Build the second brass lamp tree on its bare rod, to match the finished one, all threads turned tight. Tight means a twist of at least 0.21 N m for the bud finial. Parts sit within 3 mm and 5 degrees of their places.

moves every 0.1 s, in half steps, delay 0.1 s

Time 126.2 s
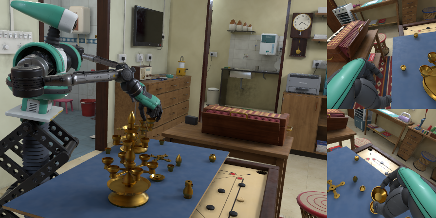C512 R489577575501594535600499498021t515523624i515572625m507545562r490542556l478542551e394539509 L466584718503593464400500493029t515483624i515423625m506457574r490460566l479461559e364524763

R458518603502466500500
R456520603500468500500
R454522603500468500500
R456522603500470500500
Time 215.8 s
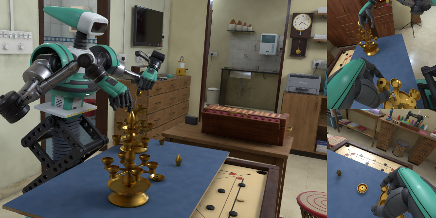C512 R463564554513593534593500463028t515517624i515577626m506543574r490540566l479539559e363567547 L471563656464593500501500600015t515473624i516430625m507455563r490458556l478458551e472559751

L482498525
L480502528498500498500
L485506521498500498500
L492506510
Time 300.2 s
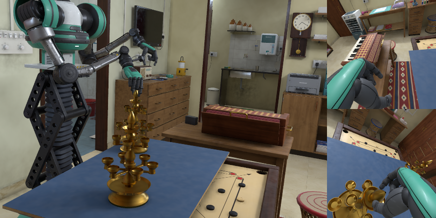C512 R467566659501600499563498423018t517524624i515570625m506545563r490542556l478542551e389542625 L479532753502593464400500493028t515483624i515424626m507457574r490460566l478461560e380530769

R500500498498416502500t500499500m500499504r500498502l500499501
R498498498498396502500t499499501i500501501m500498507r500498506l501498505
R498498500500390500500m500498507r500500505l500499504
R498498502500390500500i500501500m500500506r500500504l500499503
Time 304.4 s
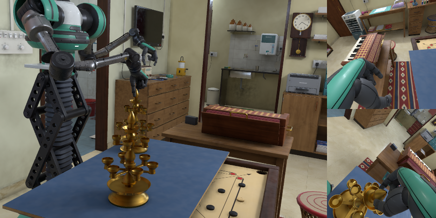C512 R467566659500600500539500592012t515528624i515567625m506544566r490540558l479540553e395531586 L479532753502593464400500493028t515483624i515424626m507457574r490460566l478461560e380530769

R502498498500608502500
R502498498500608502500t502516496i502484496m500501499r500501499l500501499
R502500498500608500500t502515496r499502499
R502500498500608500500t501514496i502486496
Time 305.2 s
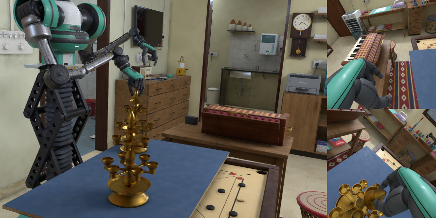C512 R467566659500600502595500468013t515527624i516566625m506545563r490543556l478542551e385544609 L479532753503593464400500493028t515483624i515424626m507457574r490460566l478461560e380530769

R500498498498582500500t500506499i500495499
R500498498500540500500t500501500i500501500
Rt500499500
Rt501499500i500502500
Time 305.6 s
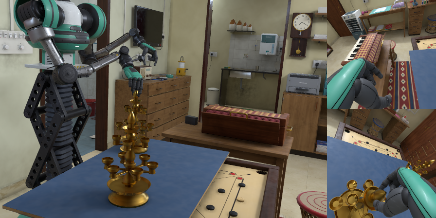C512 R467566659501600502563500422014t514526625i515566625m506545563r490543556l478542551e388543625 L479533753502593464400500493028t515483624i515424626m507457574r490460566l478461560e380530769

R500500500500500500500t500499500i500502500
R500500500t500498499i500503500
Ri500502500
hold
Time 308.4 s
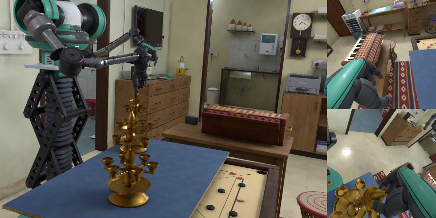C512 R467566659499600500488500599015t515525624i515568625m507544574r490540566l478539559e404525591 L479532753502593464400500493028t515483624i515424626m507457574r490460566l478461560e380530769

Rt500499500i499500500
Rt501511497i502488497m500500499r500500499l501500499
Rt502523493i503476492m500500497r500500497l501500497
R500500500500504500500t503530488i505469487
R500500500500520500500t503529489m500500497r500500497
R500498500500536500500t503530489i505470488m500500497r500500497l501500498
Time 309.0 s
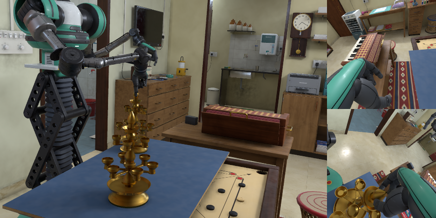C512 R467566659499600499490501600011t515529624i516566625m507544571r490540563l479539557e404526591 L479532753502593464400500493028t515483624i515424626m507457574r490460566l478461560e380530769

R498498500500546500500m500500497l501501498
R500500500500548500500t505530488m500500497r500500497l500501498
R500500500500548498500m500500497r500500497l500500498
R500500500500548498500
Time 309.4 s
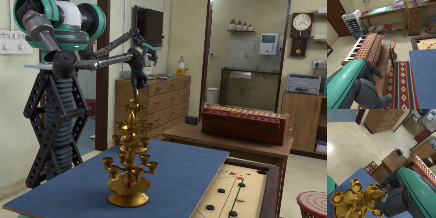C512 R467566659499600499522501598011t513529624i517565625m507544568r490540560l479540554e399529588 L479532753503593464400500493028t515483624i515424626m507457574r490460566l478461560e380530769

R500500498500548500500t507530488m500500497r500501497l500501498
R500500498500548500500
R500500500500546500500e474520507
R500500500500546500500m500501498r499501499l500501499
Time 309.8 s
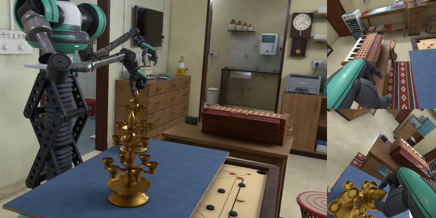C512 R467566659500600500553500585011t514529624i517566625m507544564r490541557l479541552e393532586 L479532753502593464400500493028t515483624i515424626m507457574r490460566l478461560e380530769

R500500500500548500500
R500500498498546500500
R500500498498534500500t508530488r500502499
R502500498500524500500
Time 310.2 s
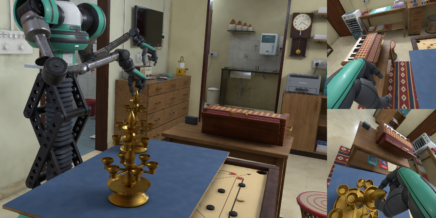C512 R467566659500600499576501565011t513529624i517566625m507545563r490542556l478542551e388536588 L479532753502593464400500493028t515483624i515424626m507457574r490460566l478461560e380530769

R500500498500518500500
R500500498500516500500
R500500498498516500500t509530488
R500500498500516500500
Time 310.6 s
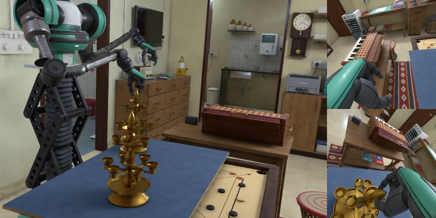C512 R467566659500600500584500555011t513529624i517566625m507545563r490543556l478542551e387538590 L479532753502593464400500493028t515483624i515424626m507457574r490460566l478461560e380530769

R500500498500516500500
R500500498500516500500
R500500500500494500500
Rt510530488
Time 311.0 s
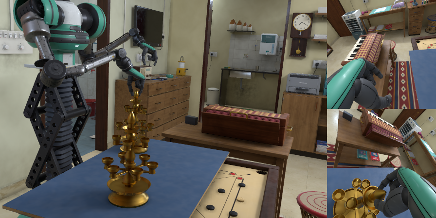C512 R467566659500600500589500546011t514529624i517566625m507545563r490543556l478542551e386539592 L479532753502593464400500493028t515483624i515424626m507457574r490460566l478461560e380530769

hold
hold
hold
R500500500500510500500
R500500500500524500500
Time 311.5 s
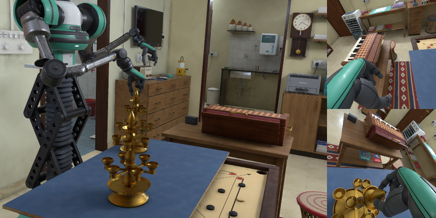C512 R467566659500600500586500551011t515529624i517566625m507545563r490543556l478542551e387538591 L479532753502593464400500493028t515483624i515424626m507457574r490460566l478461560e380530769

R500500500500536500500
R500500500500540500500
R500500500500540500500
R500500500500538500500t510531487
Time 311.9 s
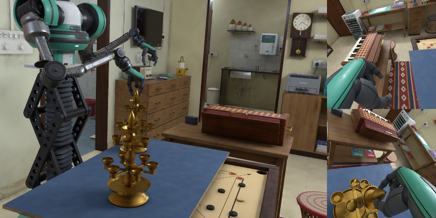C512 R467566659500600500594500533011t515529624i517565625m507545563r490543556l478542551e385540595 L479532753503593464400500493028t515483624i515424626m507457574r490460566l478461560e380530769

R500500500500532500500
hold
hold
R500498498t512531487
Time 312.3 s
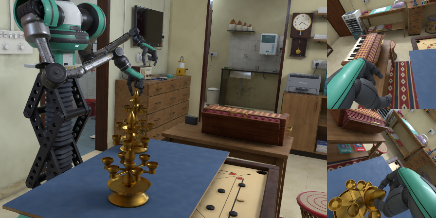C512 R467566659500600500599500513011t514529624i518565625m507545563r490543556l478542551e384542599 L479532753502593464400500493028t515483624i515424626m507457574r490460566l478461560e380530769

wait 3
R500500498
hold
hold
R498498498t507516495i501485495
Rt499500500i500499500
R500498498t500499500i500501500
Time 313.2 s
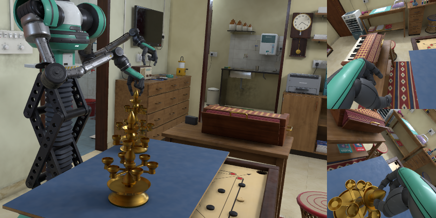C512 R467566659500600500599500514012t515529624i518566625m507545563r490543556l478542551e384542599 L479532753503593464400500493028t515483624i515424626m507457574r490460566l478461560e380530769

R500492498t500498500i500501500
R497470497t501498500i500501500
R493446496t501500500
R480424488t500493500i499506500m500499502r500499502l500499501e517488487
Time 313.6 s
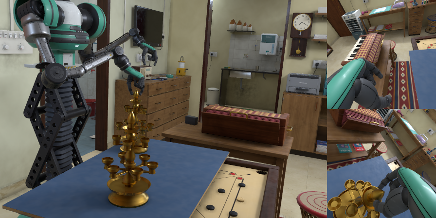C512 R467564658500600500599500513015t515526624i518568626m507545563r490543556l478542551e385542599 L479532753502593464400500493028t515483624i515424626m507457574r490460566l478461560e380530769

R464418476t500488500i499512500m500499506r500498504e518478461
R443444461t500484500i498516500r500497505l501498505e494482443
R432478453i498510499m500500506r500499506l501499504
R438504456t500494500m500500506
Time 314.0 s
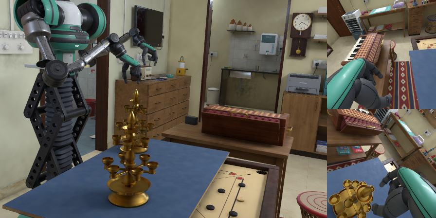C512 R461550654501600500599499513031t515515624i517579626m507544568r490541559l478540553e386539593 L479532753502593464400500493028t515483624i515424626m507457574r490460566l478461560e380530769

R454514468i499501500r500501503l500500502
R475512484r500500502
R491506494498500502500m499500501r500500502l500500502
hold
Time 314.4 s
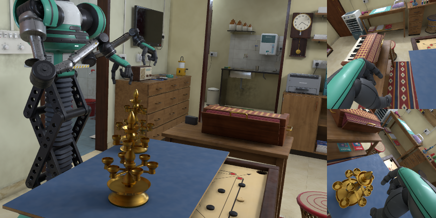C512 R451551647500600500599500513039t515509624i515584625m507544573r490541564l478540557e377540585 L479532753503593464400500493028t515483624i515424626m507457574r490460566l478461560e380530769

Rm500500501r500499501l500500502
Rr500499501
hold
hold
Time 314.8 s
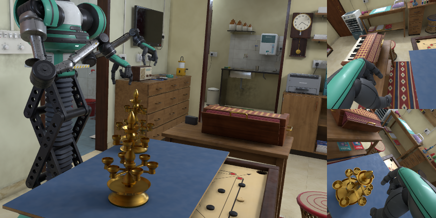C512 R451551647500600499599500513039t515509624i515584626m506544574r490540566l478540559e377540585 L479532753502593464400500493028t515483624i515424626m507457574r490460566l478461560e380530769

hold
hold
hold
hold
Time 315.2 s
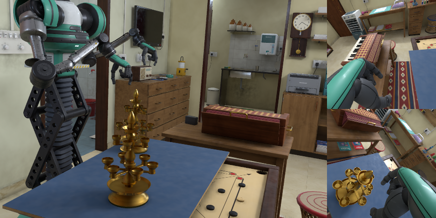C512 R451551647500600499599500513039t515509624i515584626m506544574r490540566l478540559e377540585 L479532753502593464400500493028t515483624i515424626m507457574r490460566l478461560e380530769

hold
hold
hold
hold
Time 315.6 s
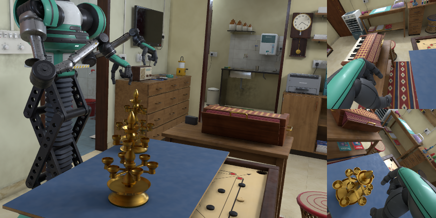C512 R451551647500600499599500513039t515509624i515584626m506544574r490540566l478540559e377540585 L479532753502593464400500493028t515483624i515424626m507457574r490460566l478461560e380530769

done
